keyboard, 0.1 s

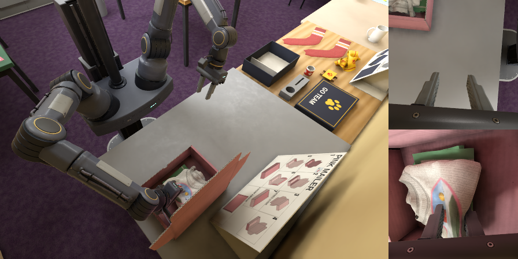R -45 787 225, 39 84 37, -61 54 -58, 28. L 49 612 581, -27 93 -26, -69 0 73, 42. Base. Camera 832, 1 83 55, 100 -2 0

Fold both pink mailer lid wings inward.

R> r1 s1 z10
